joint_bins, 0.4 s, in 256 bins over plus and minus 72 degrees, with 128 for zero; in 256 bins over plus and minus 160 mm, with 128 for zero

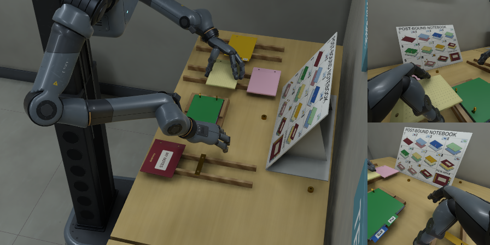R joints -24 43 -25 121 34 -36 32, 382 -183 66, -8 47 -88, 100 9 -4, 96, tips 17 -12 122, 29 104 124, 6 106 125, -18 106 121. L joints -24 37 -26 120 41 -26 18, 396 137 78, 4 -58 -82, -98 14 -15, 96, tips 17 13 122, 28 -97 126, 6 -107 125, -18 -105 121. Torso joints 850. Base. Camera 552 -1443 1288, -14 73 -67, 98 17 -2

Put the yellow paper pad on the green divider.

128 128 128 128 128 128 128 255 128 128 128 128 128 128 128 128 128 128 128 128 118 101 117 130 93 120 132 222 128 128 128 128 128 128 128 128 128 128 128 128 128 128 128 128
